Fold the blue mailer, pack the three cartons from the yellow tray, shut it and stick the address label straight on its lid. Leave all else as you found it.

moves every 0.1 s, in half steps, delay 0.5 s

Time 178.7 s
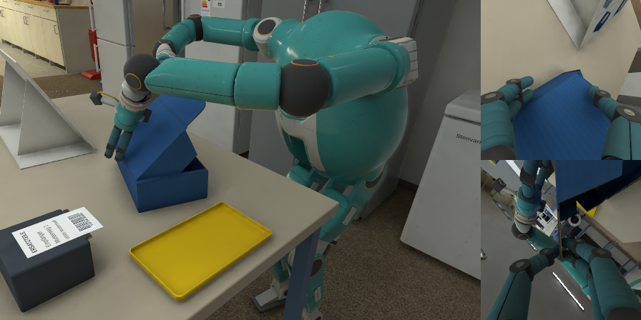C526 R466552467529517406559574532000t500492645i512507646m488507647e465531594 L439581442461579547507452587084t500551646i512450646m488450647e533532391

R503518501475502543500i500486494m500491495e519570505
R500522500476502542500e522572501
R500526500478502541500e523572500 Lm500502500
R499528498481502535500m500494498e524566497
R495528496484504528500e522558494 Lm500503500
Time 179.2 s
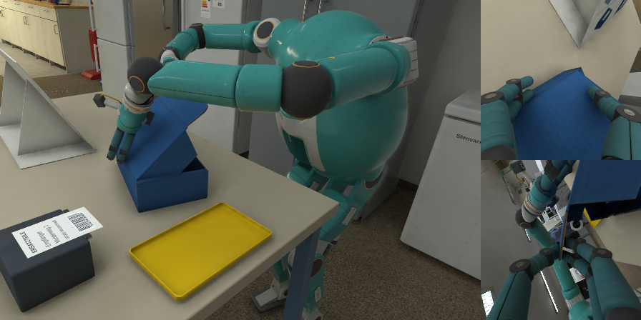C526 R467555468524509403528595515000t500492645i512509646m488505646e469543598 L440582443460579546507453588084t500551645i512450646m488449647e534532391

R492528495489504521500 Lm500504500
R490530495492506514500 Lm500505500
R487528494495506508500 Lm500506500
R484526493498506504500i500489495m500492496
R487518494 Lm500507500
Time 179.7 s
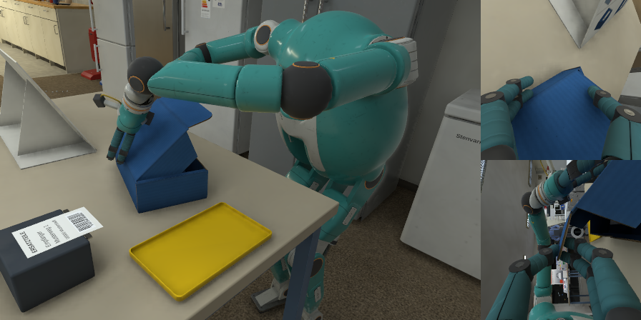C526 R469560468522498402494600496000t500491646i512509647m488504645e475560598 L440582442460579546507453588085t500551645i512450646m488447646e534532391

Ri500493497m500489495 Lm500507501
Lm500508501
hold
hold
R485508490500502500500 Lm500509500
